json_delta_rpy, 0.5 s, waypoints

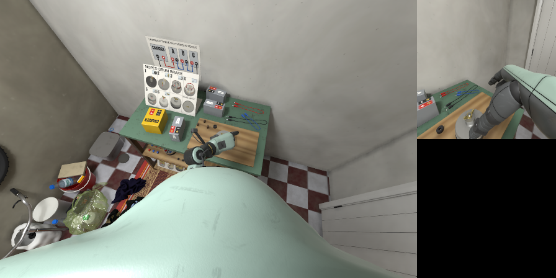R 534 -51 236, 66 -7 -75, 17 -96 24, 83, tips 19 -13 147, 19 125 148, 8 52 90, -13 49 80. Camera 97 4 928, 51 3 -86, 7 -100 0

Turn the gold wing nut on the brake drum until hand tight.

{"done": true}
